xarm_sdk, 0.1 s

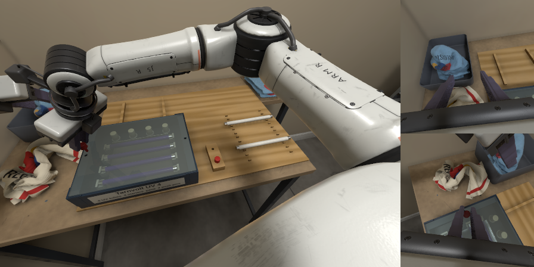R 542 124 937, 38 38 -85, 71 -71 0, 17. L 713 192 983, 68 -18 -71, -26 -97 0, 70. Base. Head -28 47. Camera 141 -37 1273, 60 -32 -73, -47 -88 0
right.set_servo_cartesian([542.0, 124.0, 937.3, 179.8, -32.2, 45.2])
right.set_gripper_position(114)
left.set_servo_cartesian([712.9, 191.9, 982.6, 179.7, -45.1, -14.7])
left.set_gripper_position(465)
base.move(0.0, 0.0, 0.0)
head.move(-27.9, 46.9)

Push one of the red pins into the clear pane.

right.set_servo_cartesian([548.5, 136.2, 928.2, 180.1, -33.1, 45.5])
right.set_gripper_position(1)
left.set_servo_cartesian([712.5, 191.3, 983.1, 179.7, -45.1, -14.8])
head.move(-27.8, 46.9)
